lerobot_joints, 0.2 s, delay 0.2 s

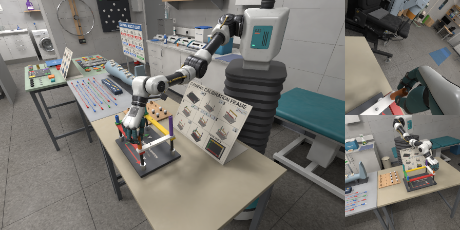R joints 56 16 40 18 -60 -13, 683 -384 986, 0 2 -100, 100 0 0, 9, tips 16 36 124, 23 62 124, 4 59 121, -10 40 66, -21 39 60. Torso joints 449. Base. Camera 1176 9 1466, -77 -37 -52, -41 91 -4
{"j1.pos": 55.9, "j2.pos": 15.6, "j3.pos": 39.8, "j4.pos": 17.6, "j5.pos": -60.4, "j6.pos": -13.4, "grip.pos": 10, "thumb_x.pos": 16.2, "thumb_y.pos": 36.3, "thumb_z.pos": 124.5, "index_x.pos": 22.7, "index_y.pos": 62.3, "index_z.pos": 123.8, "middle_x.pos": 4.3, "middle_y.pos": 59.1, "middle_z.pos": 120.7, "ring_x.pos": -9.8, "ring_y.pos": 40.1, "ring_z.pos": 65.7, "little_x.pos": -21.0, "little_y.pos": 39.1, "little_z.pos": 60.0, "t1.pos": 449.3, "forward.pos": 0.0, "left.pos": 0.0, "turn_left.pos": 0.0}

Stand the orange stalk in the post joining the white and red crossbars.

{"j1.pos": 56.1, "j2.pos": 15.5, "j3.pos": 38.7, "j4.pos": 17.6, "j5.pos": -59.6, "j6.pos": -13.6, "grip.pos": 0, "thumb_x.pos": 16.1, "thumb_y.pos": 50.8, "thumb_z.pos": 119.2, "index_x.pos": 21.9, "index_y.pos": 55.4, "index_z.pos": 121.0, "middle_x.pos": 4.0, "middle_y.pos": 52.5, "middle_z.pos": 117.2, "ring_x.pos": -9.9, "ring_y.pos": 40.1, "ring_z.pos": 65.5, "little_x.pos": -20.9, "little_y.pos": 39.1, "little_z.pos": 60.0, "t1.pos": 449.3, "forward.pos": 0.0, "left.pos": 0.1, "turn_left.pos": 0.0}
